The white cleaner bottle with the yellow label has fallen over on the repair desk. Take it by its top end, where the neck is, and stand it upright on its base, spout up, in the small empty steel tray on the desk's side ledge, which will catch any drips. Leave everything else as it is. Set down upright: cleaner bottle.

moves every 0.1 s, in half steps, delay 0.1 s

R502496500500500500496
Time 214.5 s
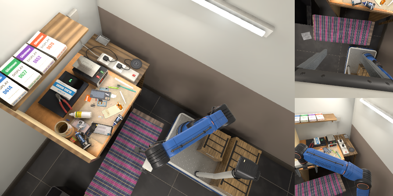C569 R532772258500600500548500588128

R490500506500498502500
R471506518502496502489
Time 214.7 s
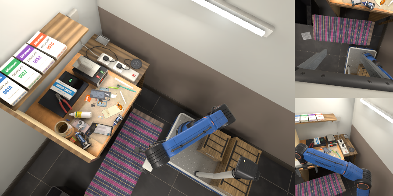C569 R532772258500600500548500588128

R447514533501494504500
R429520543503492507493
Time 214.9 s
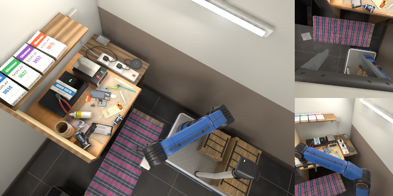C569 R528774261499600500546500589117

R416522553502490509500
R410524555502488511492
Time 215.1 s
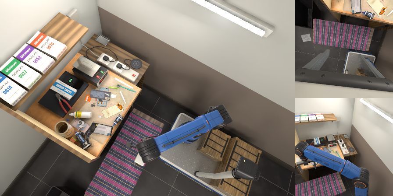C569 R517777267496600501542501591110

R410526555504488511500
R410524555504488511492
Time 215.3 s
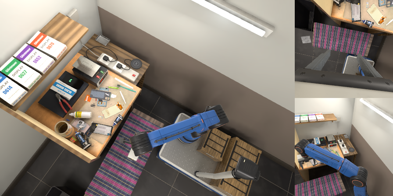C569 R509779272493600501539502592102

R408524555504488511500
R410524555504490511492
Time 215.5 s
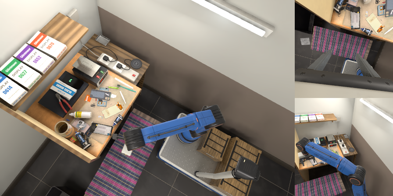C569 R499783278490599501534502594094

R410524555504490511500
R409524557504488511492
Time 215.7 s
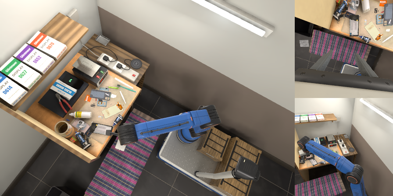C569 R487786286485599502530503595086

R408526555504488511500
R408524555504488511493
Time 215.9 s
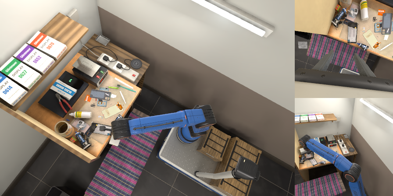C569 R479789290483598502526503597078

R408524555502488511500
R410524555502490511492
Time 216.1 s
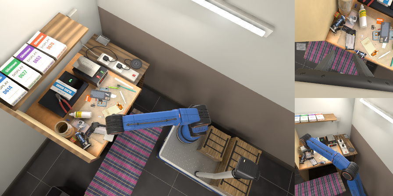C569 R466792298479598502520503598071

R410524555504490511500
R408524555504488511492
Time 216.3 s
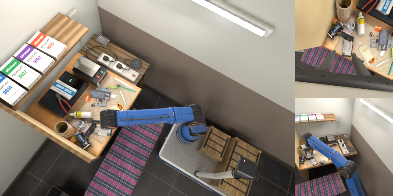C569 R456796304476597502517503599063

R408524555504488511500
R408524553504490511494
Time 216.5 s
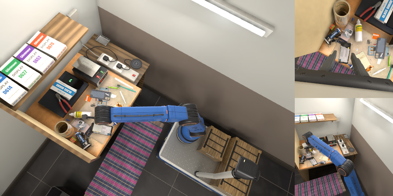C569 R446799310472596501512502599055

R410526551502490511500
R410528553502490511494
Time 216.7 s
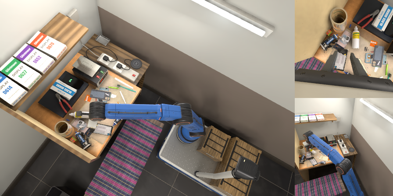C569 R436802316469595501508502600049

R410530551502490509500
R408532551502492509497
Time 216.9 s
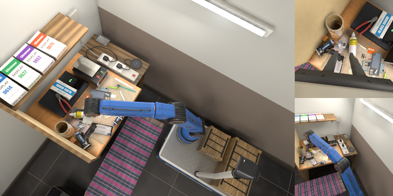C569 R426805322467594500504501600043

R414536546502494509500
R421536542503494507500
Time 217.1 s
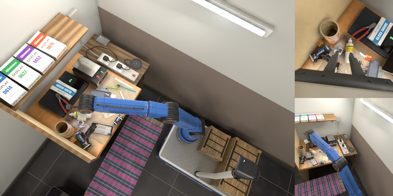C569 R418809326465594500502501600040

R436532531
R456526521
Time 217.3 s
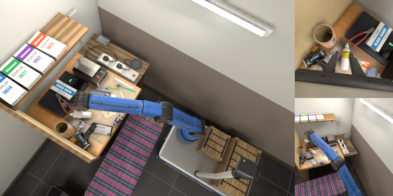C569 R408814330464593500500500600040

R477512511
hold
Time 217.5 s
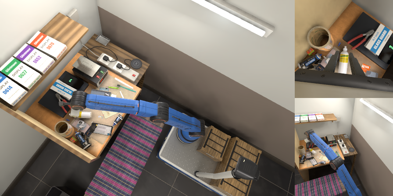C569 R406816332463593500500500600040

R500496500500500502500
hold
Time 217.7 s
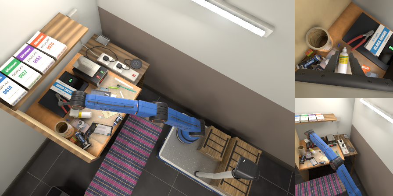C569 R405816332463593500500500600040

hold
R502496500
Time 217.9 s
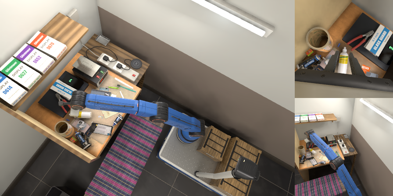C569 R405816332463593500500500600040

hold
R504492501
hold
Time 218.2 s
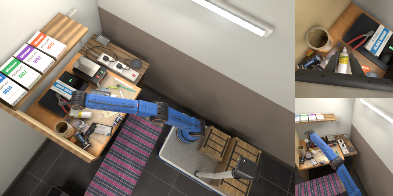C569 R405816332463593500500500600040

hold
hold
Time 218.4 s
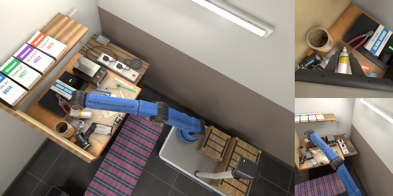C569 R405816332463593500500500600040

R496514501
R487536501500500498500
R481558504
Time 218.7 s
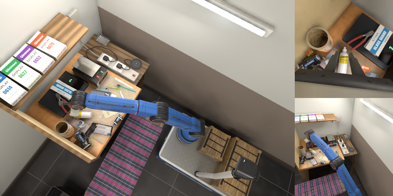C569 R404818332463593500500500600040

R479566503500498498500
R479566503500498498500
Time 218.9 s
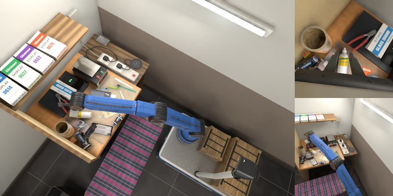C569 R402826333464593500500500600040

R479566503
R483554504500500498500
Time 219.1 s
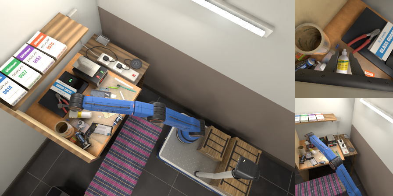C569 R399834333465594500499500600040

R489534504
R496516501
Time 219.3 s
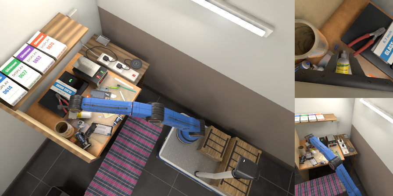C569 R397840333466594500499500600040

R500500500
hold
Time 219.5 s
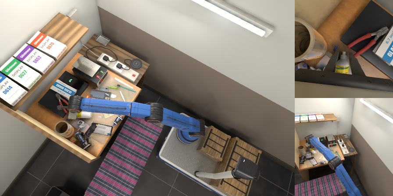C569 R397841333466594500499500600040

R502496500498500500482
hold
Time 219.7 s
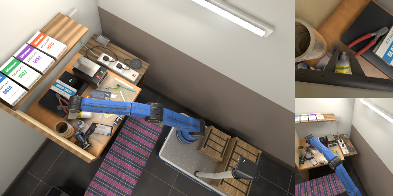C569 R397841333466594500499500600040

R502494500500500500500
hold
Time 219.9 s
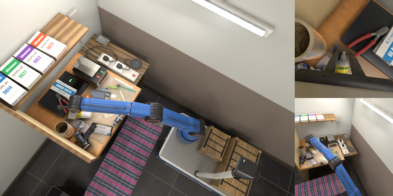C569 R397841333466594499499501600040

hold
hold
